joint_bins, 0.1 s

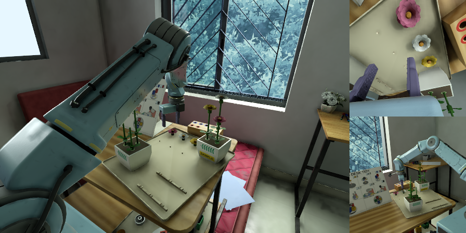R joints 6 57 31 72 -51 71 127, 682 112 888, -2 -1 -100, 89 -46 -1, 60. Torso joints 513. Camera 42 -266 1232, 79 47 -40, 52 -86 0

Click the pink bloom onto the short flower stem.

121 139 124 107 127 136 125 211 128
